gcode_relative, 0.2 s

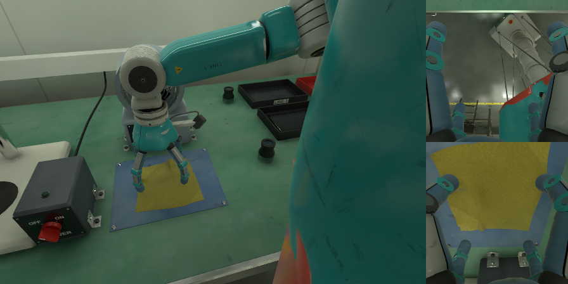R 393 -327 58, 1 1 -100, 1 100 1, 107, tips 0 -60 123, 60 0 123, 0 60 123, -60 0 123. L 353 -33 531, 0 0 -100, 0 -100 0, 126, tips 0 73 123, 73 0 123, 0 -73 123, -73 0 123. Camera 119 -75 408, 39 -68 -62, -87 -50 0

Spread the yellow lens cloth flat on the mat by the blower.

T1 G91 G1 X3.4 Y-0.9 Z-1.2 A0.0 B0.0 C0.0 S98.2
T1 M100 (thumb) 0.0 2.2 0.0
T1 M100 (index) -1.7 0.0 0.0
T1 M100 (middle) 0.0 -1.1 0.0
T1 M100 (ring) 1.1 0.0 0.0
